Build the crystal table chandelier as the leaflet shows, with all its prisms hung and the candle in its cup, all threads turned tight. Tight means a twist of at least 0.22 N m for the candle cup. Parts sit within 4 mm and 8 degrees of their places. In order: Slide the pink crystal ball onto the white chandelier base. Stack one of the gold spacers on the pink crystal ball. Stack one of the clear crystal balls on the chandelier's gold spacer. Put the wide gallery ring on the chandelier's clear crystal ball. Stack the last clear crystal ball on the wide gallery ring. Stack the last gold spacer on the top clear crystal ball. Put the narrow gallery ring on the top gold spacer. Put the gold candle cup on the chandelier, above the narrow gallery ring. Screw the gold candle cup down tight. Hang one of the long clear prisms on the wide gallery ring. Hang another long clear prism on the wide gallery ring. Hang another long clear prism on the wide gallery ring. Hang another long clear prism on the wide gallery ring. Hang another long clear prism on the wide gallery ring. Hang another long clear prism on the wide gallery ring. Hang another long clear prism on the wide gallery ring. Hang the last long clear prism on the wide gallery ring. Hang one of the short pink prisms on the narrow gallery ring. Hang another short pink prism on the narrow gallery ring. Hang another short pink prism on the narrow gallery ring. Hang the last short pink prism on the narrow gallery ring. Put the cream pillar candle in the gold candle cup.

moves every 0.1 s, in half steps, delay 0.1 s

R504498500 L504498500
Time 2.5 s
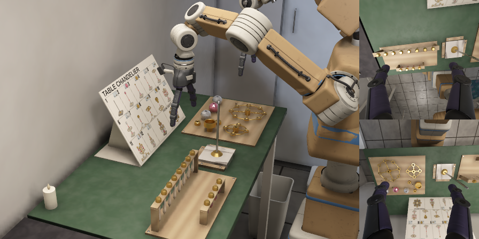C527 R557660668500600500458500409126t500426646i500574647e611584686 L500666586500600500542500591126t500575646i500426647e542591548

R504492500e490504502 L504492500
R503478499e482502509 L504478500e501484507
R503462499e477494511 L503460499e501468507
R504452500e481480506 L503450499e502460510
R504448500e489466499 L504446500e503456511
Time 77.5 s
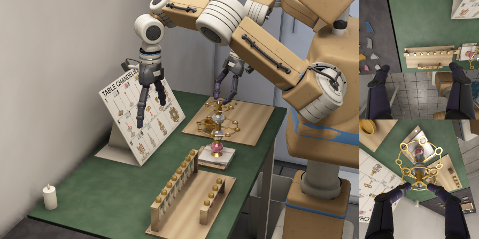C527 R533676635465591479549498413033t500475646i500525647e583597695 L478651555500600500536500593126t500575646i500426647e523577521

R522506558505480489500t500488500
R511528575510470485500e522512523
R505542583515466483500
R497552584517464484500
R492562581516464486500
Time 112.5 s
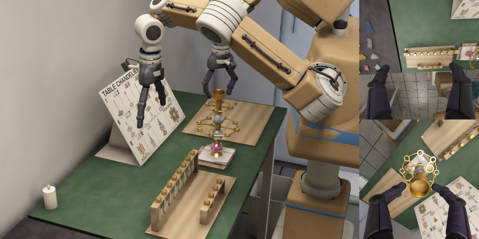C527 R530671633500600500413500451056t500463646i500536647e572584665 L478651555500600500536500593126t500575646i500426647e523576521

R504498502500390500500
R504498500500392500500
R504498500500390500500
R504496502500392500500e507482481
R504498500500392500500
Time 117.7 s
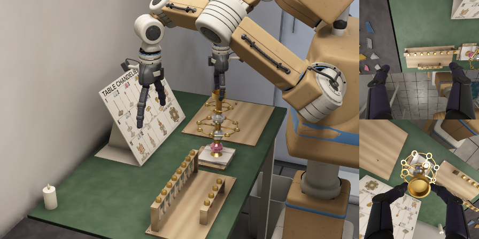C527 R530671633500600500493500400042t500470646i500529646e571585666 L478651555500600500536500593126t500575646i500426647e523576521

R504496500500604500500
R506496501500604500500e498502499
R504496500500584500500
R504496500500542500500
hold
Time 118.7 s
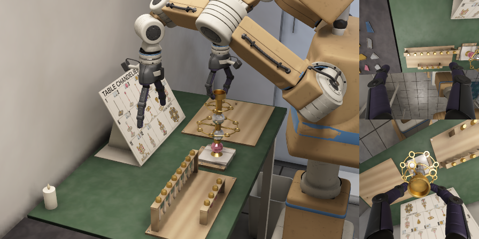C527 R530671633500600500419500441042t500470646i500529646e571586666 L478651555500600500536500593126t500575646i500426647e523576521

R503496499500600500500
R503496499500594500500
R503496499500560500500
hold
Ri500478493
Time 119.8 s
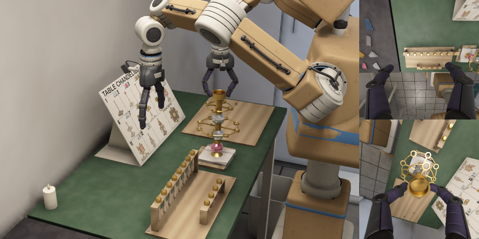C527 R530671633501600500400501500044t500469646i500529647e570587667 L478653555500600500530500595110t500564646i500437647e522577520

R510456507500494500500t500492500i500508500e521466495 L516544495500448500500t500495500i500511500
R516456517500484500500t500494500 L516546495500446500500t500495500i500511500
R527474532500470500500t500497500 L518548496500444500500t500494500i500511500
R535496545500456500500 L519548498499444502500t500493500i500511500
R543508556500446500500 L519550498499442502500t500492500i500511500
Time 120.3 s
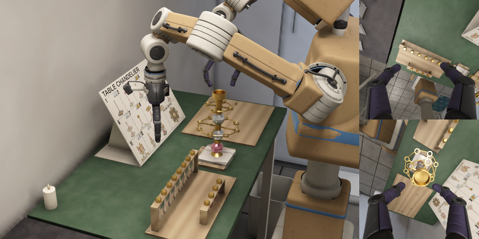C527 R532662636500600500401500488059t500461646i500537647e576579668 L482665554501600500484500599085t500554646i500453647e517585513

R546510559500442500500 L518548496502442501500t500492500i500512500
R546510559501440498500 L518548496502444501500t500492500i500512500
R544510559501440498500 L516550495500444500500t500492500i500512500e488530494
R546512559501440498500 L516550495500442500500t500492500i500511500
R546512559500442500500 L516548495500444500500t500489500i500506500
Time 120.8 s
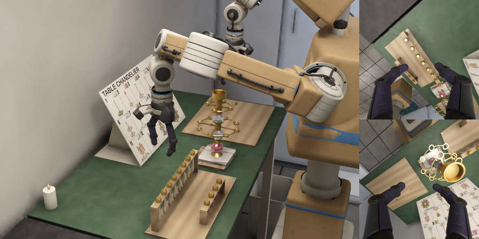C527 R543665652500600500421500439060t500461646i500538647e586578683 L485680553500600500436500577055t500541646i500470647e513594509

R544510554500444500500 L516544495500446500500t500488500i500505500
R540508550501448498500 L515540497500452500500t500487500
R532506539501458498500 L513530497500462500500t500497499i500507498
R521504524500472500500 L509520496500476500500t500491497i500516495
R512502513500486500500 L505508496500488500500t500497500i500499500
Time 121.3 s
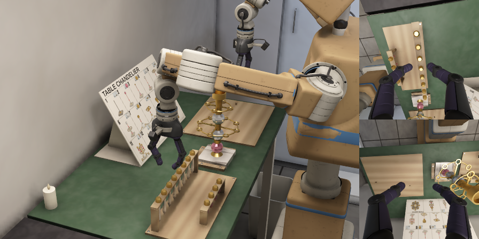C527 R554669666500600500461500408060t500461646i500538647e598580695 L489692552500600499408500539029t500526646i500481646e510603506

L503500499
hold
hold
hold
hold
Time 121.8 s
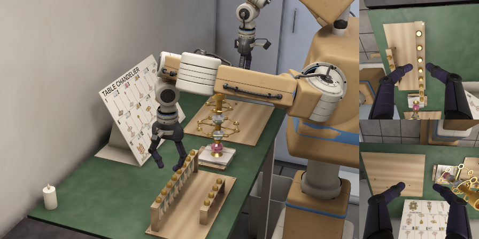C527 R554669668500600500464500407060t500461646i500538647e598580696 L489693552500600499407501536028t500522646i500478647e510603506

R502496496 L505496498
L505494498
hold
hold
hold
B500497500
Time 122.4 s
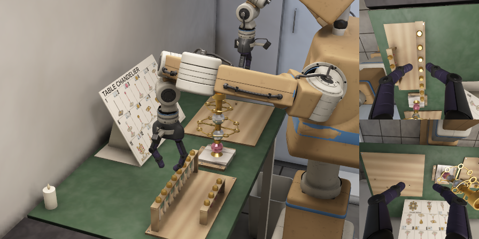C527 R554669667500600500464500407060t500461646i500538647e598580696 L489692552500600499407500536028t500522646i500478647e510603506

B500488500
B500475501
R505500507500500500500 B501462501
B501450501
B501443501
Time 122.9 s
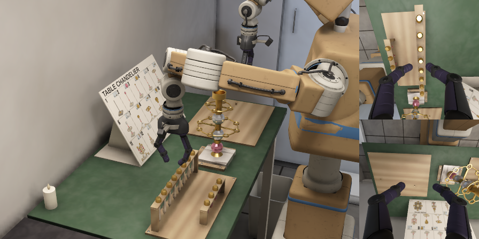C527 R558669678500600500464501407060t500461646i500538647e601580705 L494693563500600500407500536028t500522646i500478647e513603516

B501440502
B501440502
B500442501
B500449501
B500460501
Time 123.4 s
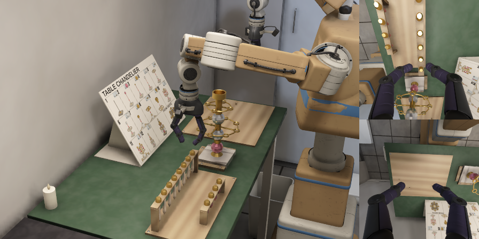C527 R570669710500600500465500406060t500461646i500538647e613580738 L506692594500600499406501535028t500522646i500478647e527603549

B500475500
B500488500
hold
hold
hold
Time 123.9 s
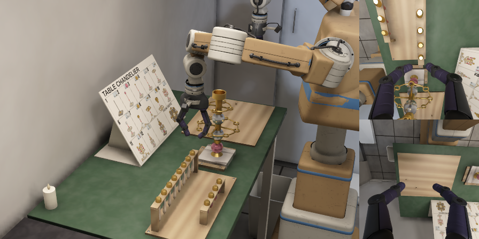C527 R572669715501600500465501406060t500461646i500538647e615580744 L508693599500600500406501535028t500522646i500478647e529603554

hold
hold
hold
hold
L503508499503500499500
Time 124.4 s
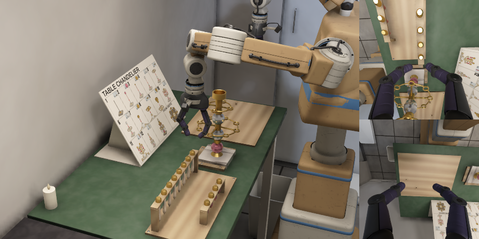C527 R572669716500600500465500406060t500461646i500538647e615580745 L508692600500600499406501535028t500522646i500478647e529603555

L502518501
L501532503505502498500
L502538505508502497500
L502534505508500497500
L501524503505500498500
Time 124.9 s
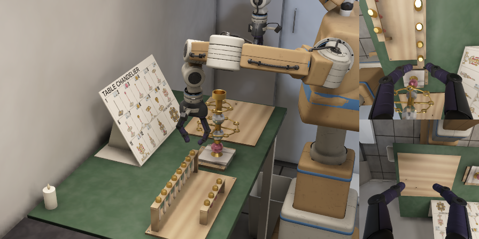C527 R572669716500600500465500406060t500461646i500538647e615580745 L508700601502600504407501536028t500522646i500478647e528608554

L502512501
L503502499502500501500
hold
hold
L501512498
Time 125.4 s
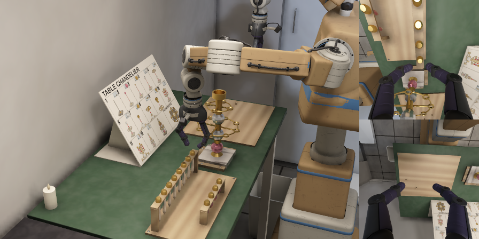C527 R572669716500600500465500406060t500461646i500538647e615580745 L508703602503600506407500536028t500522646i500478647e528610553

L499528497
L501536498
L501532498t500494500i500505500
L501516498
Lt500494500i500505500
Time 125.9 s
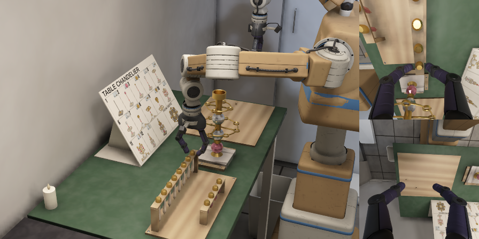C527 R572669716500600500465500406060t500461646i500538647e615580745 L507711601503600506407501536021t500518646i500481647e527615554

Lt500499500i500505500
Li500505500
Lt500494498i500506498
L503496499t500492497i500507497
L503482499t500491497i500507497
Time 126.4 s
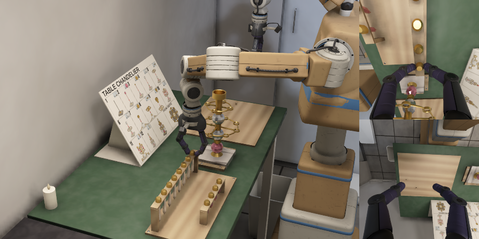C527 R572669716500600500465500406060t500461646i500538647e615580745 L507710601503600506407500536014t500516646i500485646e527615554

L503462499i500509497
L503436499t500492497i500511496
L503418499t500492497i500512495
L504404502t500491497i500514495
L504404502500502500500t500490496i500515494e515434506
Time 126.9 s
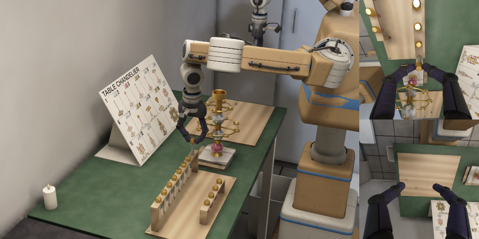C527 R572669716501600500465500406060t500461646i500538647e615580745 L507696601502600506407500536013t500515646i500485646e528608552

L504418506500508500500t500489496i500516494e517434515
L502434514498516499500i500517493
L500460527498530499500t500488495i500518492
L500478540500544500500t500490496i500515494
L500486549500554500500
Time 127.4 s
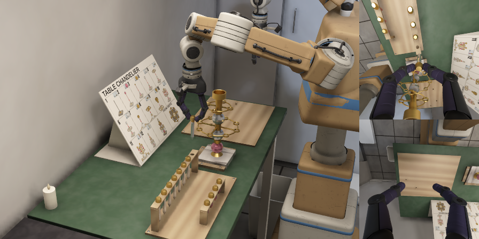C527 R572669716500600500465500406060t500461646i500538647e615580744 L507679605503600505414500551013t500514646i500485646e532595555

L500490554500558500500
L501490555500558500500t500489496i500516493
L501490555500560500500t500490496i500515494
L500488552502560501500t500488495i500518492
L500488554502560501500t500489496i500516493
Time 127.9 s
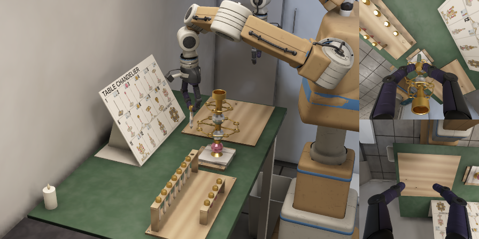C527 R572669716500600500465500406060t500461646i500538647e615580744 L506677620506600503453501588013t500514646i500485646e533592573

L500490554502560501500t500487495i500519492
L502490553500560500500t500485494i500522490
L505490552500560500500t500487495i500519492
L509492549502560501500t500486494i500522490
L520496544502560501500t500484492i500524488
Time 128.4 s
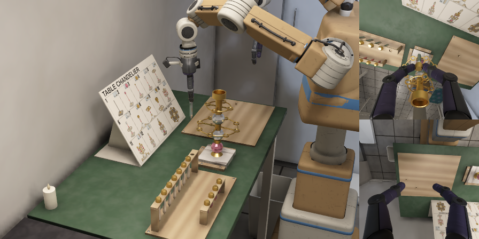C527 R572669716500600500465500406060t500461646i500538647e615580744 L506675635507600499507500600012t500514646i500485646e539591592

L532500539502560501500t500482491i500527486
L545506534502560501500t500488495i500519492
L556510531502558501500t500491496i500516493e514502525
L560510528500556500500t500491497i500515494e511506522
L557510525500552500500
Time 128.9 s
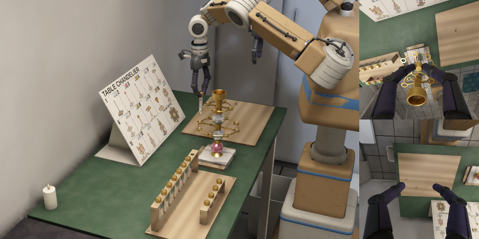C527 R572669716500600500465500406060t500461646i500538647e615580745 L518677647505600495563500578013t500514646i500485646e546590603

L544508516500540500500t500490496
L529504508501526498500
L516500504501514498500
hold
hold
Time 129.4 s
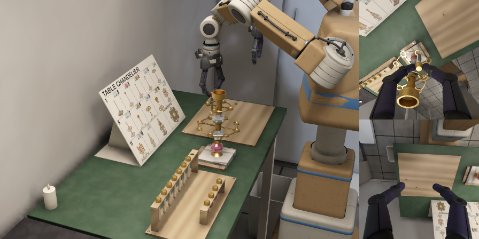C527 R572669716500600500465500406060t500461646i500538647e615580744 L525678650505600494578500562013t500515646i500485646e548589605

hold
hold
L503498495
L501498494
L501498494
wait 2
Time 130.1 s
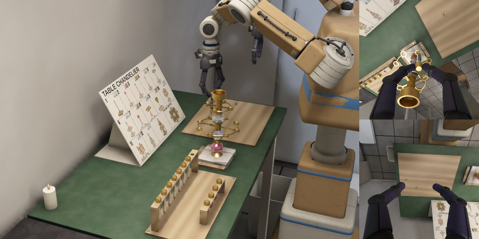C527 R572669716500600500465500406060t500461646i500538647e615580745 L525678650505600494578500562013t500515646i500485646e547589604

L501510494501500503500
L501520494500500504500
L501526494
L503530495e487532504
L502540496
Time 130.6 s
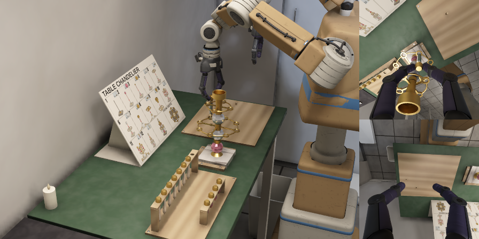C527 R572669716500600500465500406060t500461646i500538647e615580745 L524683649503600494578501562013t500515646i500485646e545593604

L502550496
L502554496
L502552496e486550506
L502538496
L500526496t500493497i500511496
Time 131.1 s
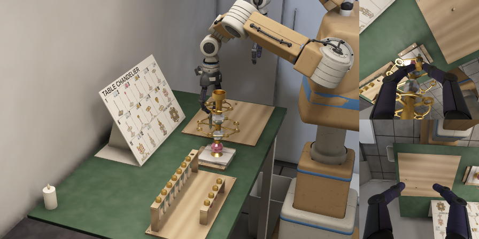C527 R572669716500600500465500406060t500461646i500538647e615580745 L524695649503600494578501562013t500515646i500485646e542602605

L502510496t500498499i500504499
Lt500501500i500499500
Lt500503500i500497500
L502500496t500504500i500495500
Lt500507500i500493500
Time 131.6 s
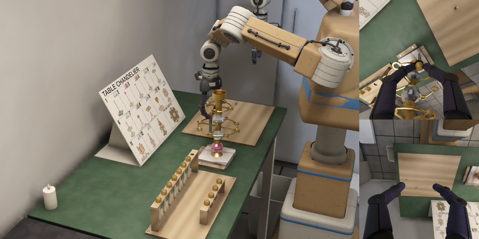C527 R572669716500600500465500406060t500461646i500538647e615580745 L524699649503600494578501562017t500518646i500484646e542605606

Lt500505500i500492501
Lt500502500i500492501
Li500493501
Li500493501
hold
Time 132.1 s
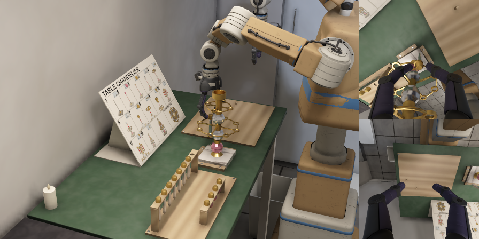C527 R572669716500600500465500406060t500461646i500538647e615580744 L524699649503600494578501562029t500523646i500478646e542605606

hold
Li500497502
L502496496
L502482496i500498502
L501466498i500499501
L499440502i500503500
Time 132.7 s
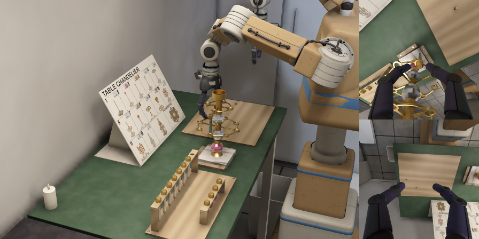C527 R572669716500600500465500406060t500461646i500538647e615580744 L524697649503600494578502562033t500523646i500473648e542604606

L497424505i500504499
L492426507500498500500i500504499
L486440506500494500500
L468468497500486500500
L454492485500478500500
